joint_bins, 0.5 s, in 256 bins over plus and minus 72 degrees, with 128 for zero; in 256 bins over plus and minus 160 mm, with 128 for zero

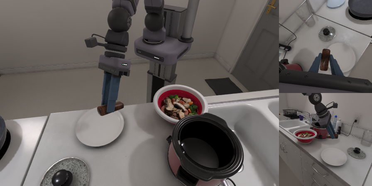R joints -16 19 107 1 22 -146, 577 153 163, 50 15 -85, -23 -93 -30, 34. Torso joints 874. Camera 776 443 537, -58 -44 -68, -60 80 -1

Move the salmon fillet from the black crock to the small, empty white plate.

138 140 128 118 119 132 66 128
